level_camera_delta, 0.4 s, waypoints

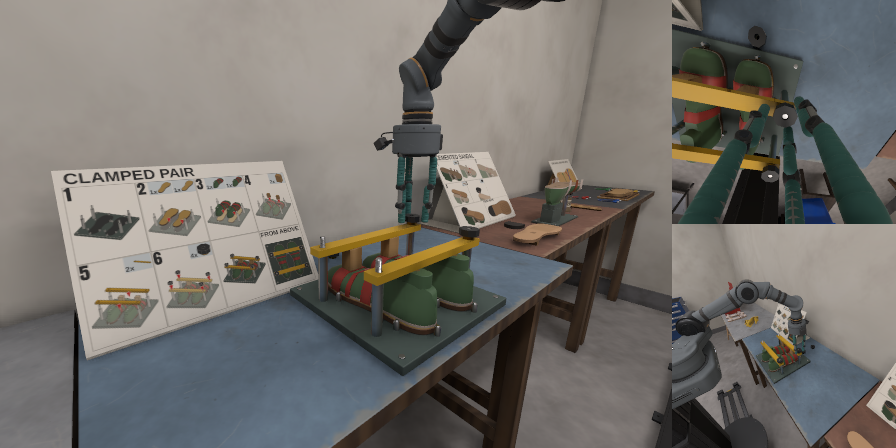R 174 165 702, 0 100 1, -6 -1 100, 46. Base. Camera 311, 0 26 97, 100 0 0

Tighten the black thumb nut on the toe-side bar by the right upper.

R500500500500390500500 B500501500
